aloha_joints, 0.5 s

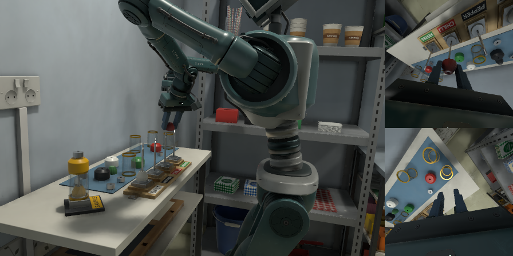R joints 95 64 -90 93 -87 94 -121, 473 -367 207, -1 0 -100, -49 -87 0, 24. L joints 119 14 -118 126 -106 50 79, 359 -26 181, 33 -27 -90, 63 77 0, 33. Torso joints 457. Base. Camera -21 978 369, 28 -94 -18, -96 -29 5
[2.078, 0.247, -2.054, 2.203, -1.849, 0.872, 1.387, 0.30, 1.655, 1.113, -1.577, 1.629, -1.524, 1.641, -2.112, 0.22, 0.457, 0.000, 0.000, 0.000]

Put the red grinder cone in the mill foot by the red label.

[2.040, 0.210, -2.059, 2.119, -1.842, 0.860, 1.344, 0.00, 1.655, 1.113, -1.577, 1.629, -1.524, 1.641, -2.112, 0.22, 0.457, 0.000, 0.000, 0.000]
